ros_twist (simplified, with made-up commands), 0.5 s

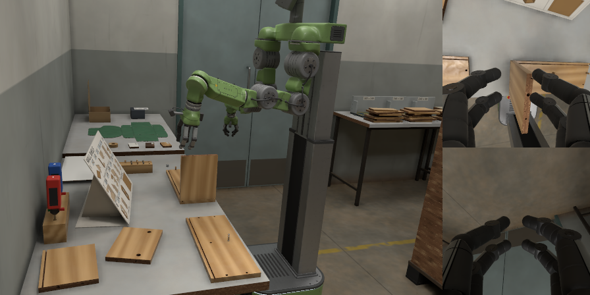R 77 -728 67, -15 -39 -91, 94 -34 -1, 15, tips 18 -15 147, 18 16 147, -18 15 147, -18 -15 147. L 592 259 287, 15 -21 -97, 5 -98 22, 39, tips 19 28 146, 18 -28 146, -18 -28 146, -18 28 147. Base. Camera 882 1726 704, -28 -92 -28, -96 27 6

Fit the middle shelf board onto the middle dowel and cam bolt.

right_twist: {linear: {x: 0.002, y: 0.001, z: 0.000}, angular: {x: 0.00, y: 0.00, z: 0.00}}
right_gripper: {position: 0.015}
right_thumb: {thumb_x: 0.000, thumb_y: 0.000, thumb_z: 0.000}
right_index: {index_x: 0.000, index_y: 0.000, index_z: 0.000}
right_middle: {middle_x: 0.000, middle_y: 0.000, middle_z: 0.000}
right_ring: {ring_x: 0.000, ring_y: 0.000, ring_z: 0.000}
left_twist: {linear: {x: 0.003, y: 0.000, z: -0.002}, angular: {x: 0.00, y: 0.00, z: 0.00}}
left_gripper: {position: 0.040}
left_thumb: {thumb_x: 0.000, thumb_y: 0.000, thumb_z: 0.000}
left_index: {index_x: 0.000, index_y: 0.000, index_z: 0.000}
left_middle: {middle_x: 0.000, middle_y: 0.000, middle_z: 0.000}
left_ring: {ring_x: 0.000, ring_y: 0.000, ring_z: 0.000}
cmd_vel: {linear: {x: 0.148, y: 0.187}, angular: {z: -0.003}}
